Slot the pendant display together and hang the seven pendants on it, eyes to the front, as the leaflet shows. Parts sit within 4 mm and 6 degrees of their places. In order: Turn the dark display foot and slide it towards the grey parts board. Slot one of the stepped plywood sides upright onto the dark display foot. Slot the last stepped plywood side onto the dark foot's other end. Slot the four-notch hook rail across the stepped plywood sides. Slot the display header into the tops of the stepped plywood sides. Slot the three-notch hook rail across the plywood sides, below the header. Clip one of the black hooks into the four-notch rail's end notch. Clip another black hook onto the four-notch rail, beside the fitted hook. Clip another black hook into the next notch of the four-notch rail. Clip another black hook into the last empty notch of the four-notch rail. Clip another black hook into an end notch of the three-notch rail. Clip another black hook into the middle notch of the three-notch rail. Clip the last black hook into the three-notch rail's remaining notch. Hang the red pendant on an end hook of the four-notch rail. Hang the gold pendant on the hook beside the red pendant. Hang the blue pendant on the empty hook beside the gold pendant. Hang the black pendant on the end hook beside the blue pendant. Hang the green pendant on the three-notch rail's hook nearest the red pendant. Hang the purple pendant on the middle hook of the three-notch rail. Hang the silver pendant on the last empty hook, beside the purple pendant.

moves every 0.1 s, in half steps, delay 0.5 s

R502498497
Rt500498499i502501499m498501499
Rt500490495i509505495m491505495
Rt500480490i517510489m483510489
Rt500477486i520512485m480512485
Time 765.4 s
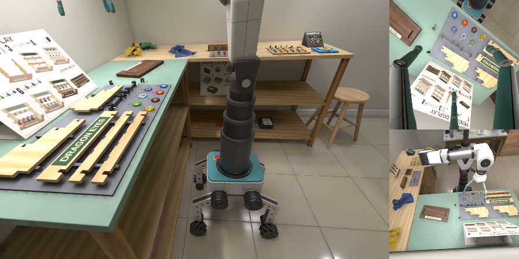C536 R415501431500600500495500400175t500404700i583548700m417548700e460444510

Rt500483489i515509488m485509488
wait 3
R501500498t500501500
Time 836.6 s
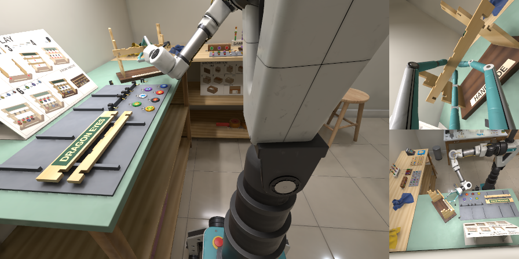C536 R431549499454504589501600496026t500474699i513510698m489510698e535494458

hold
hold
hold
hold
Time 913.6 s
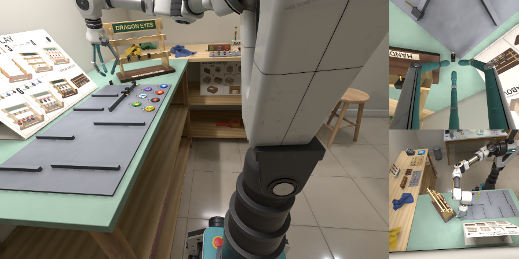C536 R390566469485597519402488484027t500480699i517510700m483510699e490502449

hold
R501506498
hold
Rt500502500i497499500m502499500
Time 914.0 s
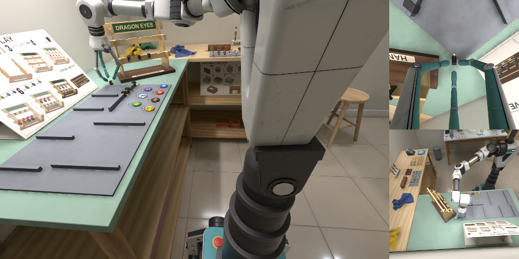C536 R389572470485597518402488483027t500480699i517510700m483510699e490505449

Rt500504500i495498500m504498500
Ri495497500m504498500
Rt500504500m504498500
Rt500501500i498498499m502499499
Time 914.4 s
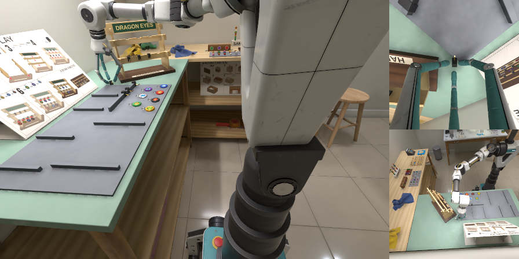C536 R389575470485597518402488483027t500480699i517510700m483510699e490505449

Rt500505498i493496497m507496497
R501494498
R501490498
R501482498i496495498
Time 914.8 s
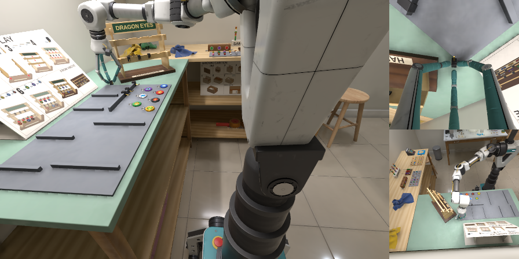C536 R389575470485597518402488483017t500484699i512507700m487508699e489505449

R502466497i497494499
R502450497
R502444497
R504448498
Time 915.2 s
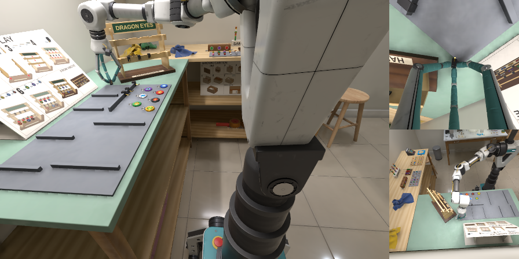C536 R389574470485597518402488483010t500486698i509508699m493504697e489505449

R503464499
R503478499
hold
hold
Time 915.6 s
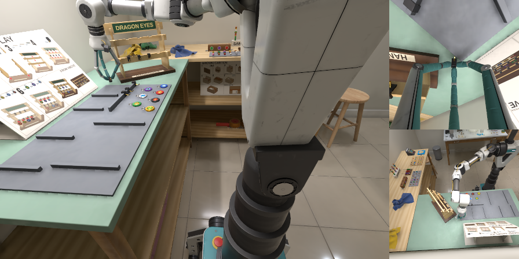C536 R389569470485597518402488483010t500486698i510507699m493504697e489503449

hold
hold
R512478496505498496500
R525456495511494491500
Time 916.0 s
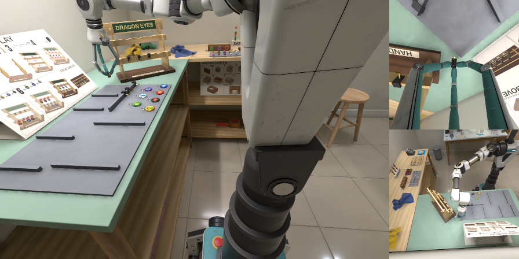C536 R389565471485597518402488483010t500486698i510507699m493504697e489502449

R546424497520490482500i497494498
R565398501530486474500
R589378512539482468500
R609370528546480468500
R631376546549480471500
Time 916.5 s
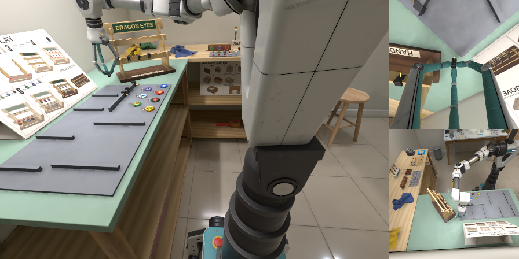C536 R390562471486597520402490482010t500486698i510507699m493504697e489501449

R645390560549482475500
R662414572541482489500
R669438582534480504500
R672468588524482526500
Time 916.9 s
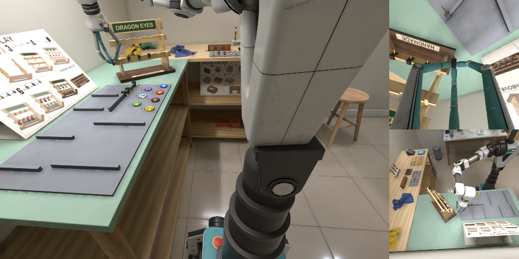C536 R402546473497593536404508473010t500486698i510506699m493504697e493495451

R668494588514484543500e781460493
R640528583505496557500e763468469
R605556577498508564500e715476455
R560576565491520559500e631490464
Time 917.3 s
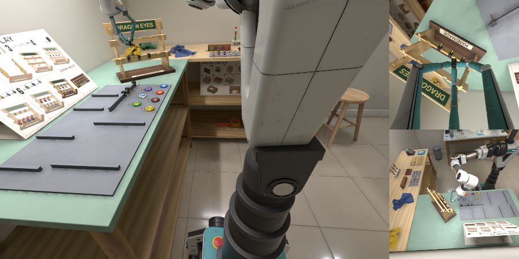C536 R426531486499582557408522467010t500486698i510506699m493504697e513490457

R521576558489528548500e561502481
R498560545489528534500
R490544532491524523500
R492526519
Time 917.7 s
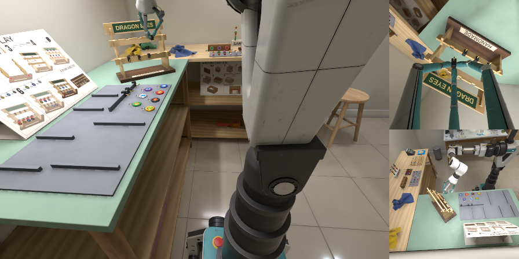C536 R447532500476575562407500464010t500486698i510506699m494504697e553484455

hold
R499502502
hold
hold
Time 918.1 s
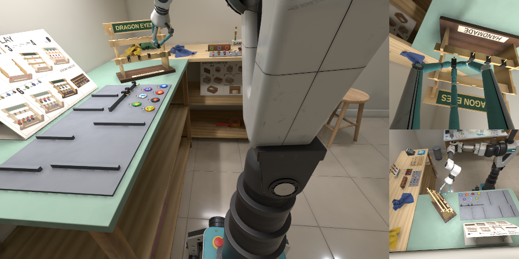C536 R448543509469572562405478478010t500486698i510506699m494504697e560485453

hold
hold
hold
hold
R501502496497506501500e489522505
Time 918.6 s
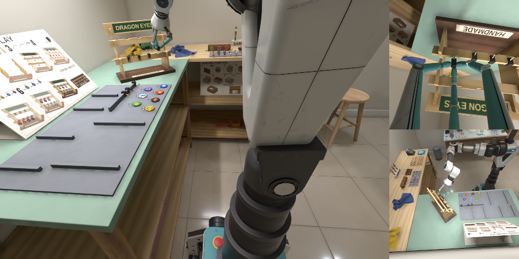C536 R448545510469572562405475481010t500486698i510506699m494504697e559485454

R497506493497510501500e489540505
R496512492e487546505
R497518493e488538504
R499520494e493532503
R502520497e496526502
R502514497
hold
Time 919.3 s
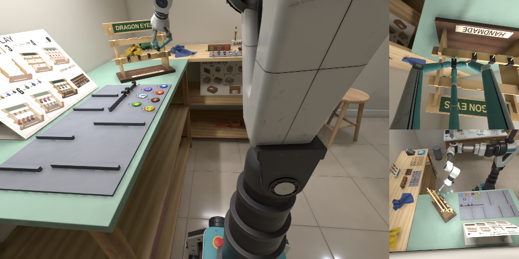C536 R447546510470572562405474484010t500486698i510506699m494504697e558489454

R502502497
hold
hold
Rt500503500i499495499m501500500
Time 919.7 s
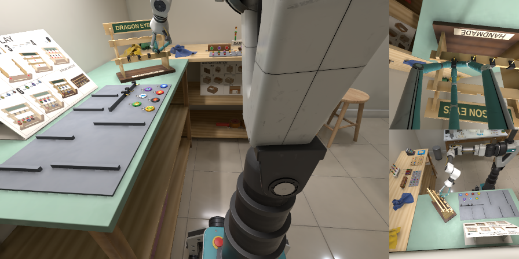C536 R447549509471573562404474486010t500486698i510506699m494504697e557494454

Rt500501500i500498500
Rt500499500i501500500m499500500
Ri501501500m499501500
Rt500498500i502501500m498501500
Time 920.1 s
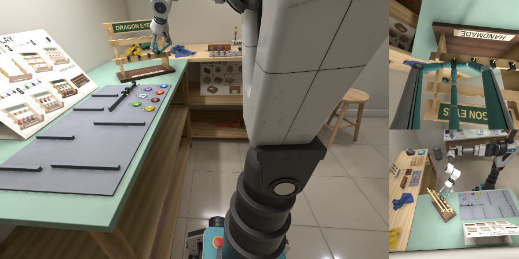C536 R447550509471572563404474486010t500486698i509507699m493504697e557494454

hold
Rt500499500i503500500m499501500
Rt500499500
Ri504500501
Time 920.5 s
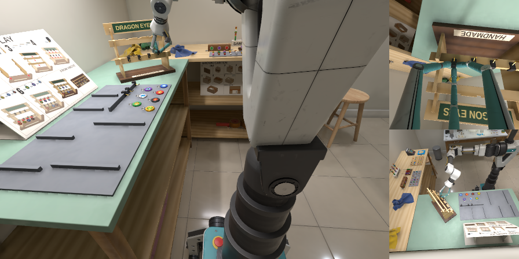C536 R447550509471573563404474486011t500484699i509507698m492504697e557494454

R501496498
Rt500499500i505500502
hold
R502496497t500501500
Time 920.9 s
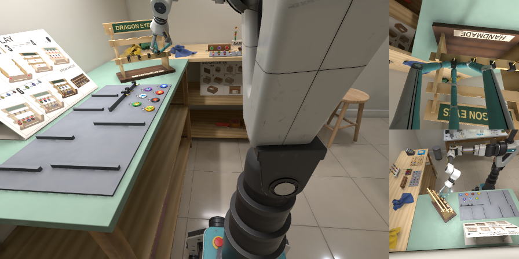C536 R447550509471573562404475486013t500483698i509508698m491505697e557494454

R506486487t500502500i505500501
R510474478t500502500
R513466470499500502500m499501500
R513464470t500499500i502502500m496502501
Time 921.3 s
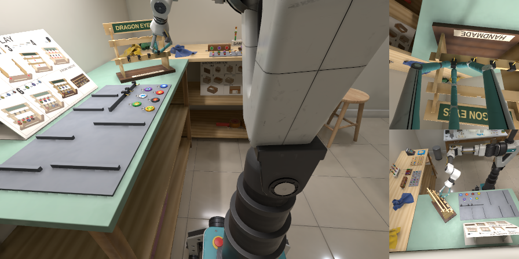C536 R447550509471573562404474486014t500482698i510508698m491505697e557494454

R510474478t500498501m495503502
Rt500498501m495503502
hold
Rt500499500m498501501
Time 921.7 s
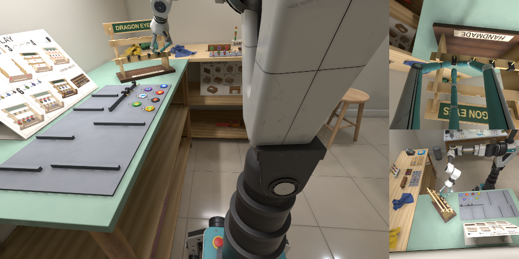C536 R448548508471573562404474486015t500484698i514508699m491505697e559494454

hold
hold
R500496493499494497500
R496496488499486494500
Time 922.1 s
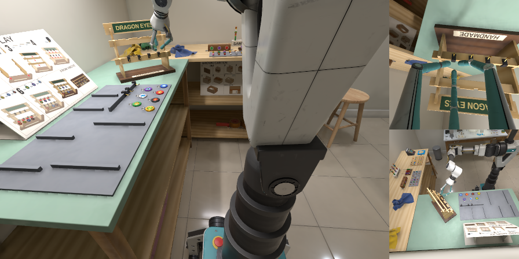C536 R449545505471573562405474486022t500482699i516509699m485508699e560494453

R493498478495474489500
R489500470494464484500t500498500i502501500m498501500
R484502460494450481500e506506499
R478506451493438478500t500498500
R472512442494428477500
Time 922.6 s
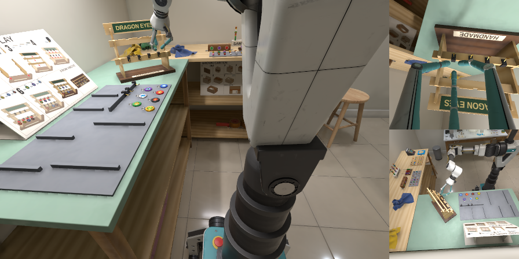C536 R449545504470573561405475484024t500482699i516509699m484509699e560494453

R468516437495422475500
R465520435498418474500
R462524431500416476500
R462526431501416477500e472498510
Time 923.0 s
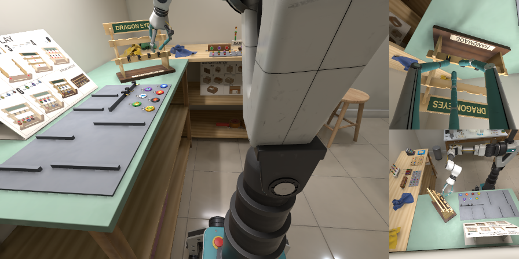C536 R446546498464578551409483462028t500480699i518510699m482510699e561494453

R462526428506416477500e466500511
R462528428507416478500
R462526428510414478500
R462526428511414476500
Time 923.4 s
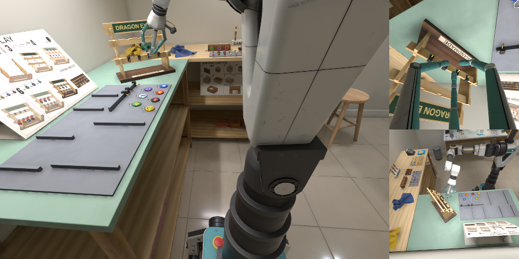C536 R440550488458585533431494428029t500479699i518511699m482510699e559493454

R462526428512416475500
R462524431514422476500
R467520434513428477500
R472516442511438481500
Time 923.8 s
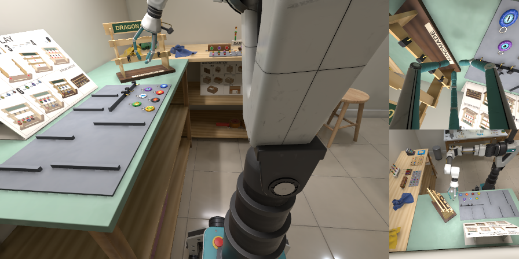C536 R434555476458589516469503405029t500479699i518511699m482510699e554493455

R477512453510448485500
R483508464508460488500
R491506474506472492500
R496502485503484495500
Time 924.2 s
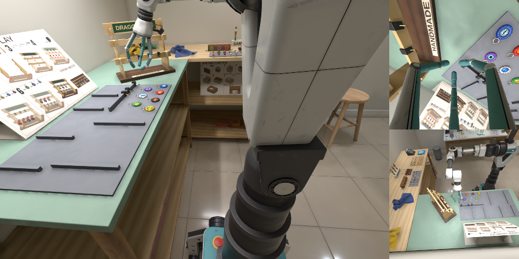C536 R429559465465594506512511401029t500479699i518511699m482510699e543491458

hold
hold
hold
R502496497
